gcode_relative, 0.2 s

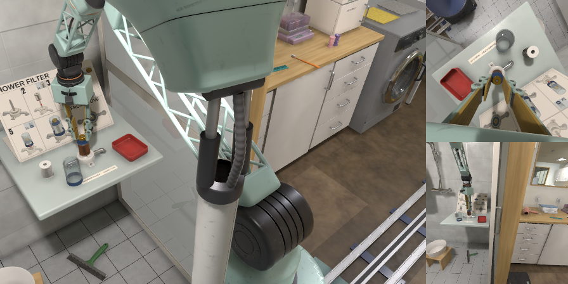R 921 16 134, 0 0 -100, 68 73 0, 34. Base. Camera -251 454 1116, 55 -53 -64, -65 -75 7

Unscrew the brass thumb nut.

G91 G1 X0.0 Y0.0 Z0.0 A0.0 B0.0 C-17.7 S34.3
